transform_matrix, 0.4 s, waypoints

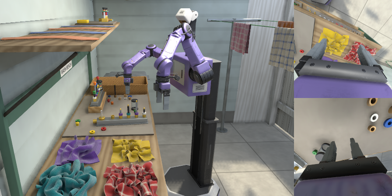R 431 -326 126, 1 1 -100, -33 -94 -1, 43. L 405 426 291, 0 0 -100, 0 100 0, 94. Base. Camera 823 1552 749, -27 -90 -33, -96 28 0
right matrix: 0.943 -0.334 0.006 0.431 -0.334 -0.943 0.007 -0.326 0.003 -0.008 -1.000 0.126; gripper: 0.043
left matrix: -1.000 0.001 0.000 0.405 0.001 1.000 0.000 0.426 0.000 0.000 -1.000 0.291; gripper: 0.094
base: 0.000 0.000 0.000

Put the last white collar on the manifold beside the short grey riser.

right matrix: 0.980 -0.200 -0.004 0.424 -0.200 -0.980 -0.001 -0.458 -0.004 0.002 -1.000 0.056
left matrix: -1.000 0.001 0.000 0.405 0.001 1.000 0.001 0.426 0.000 0.001 -1.000 0.291
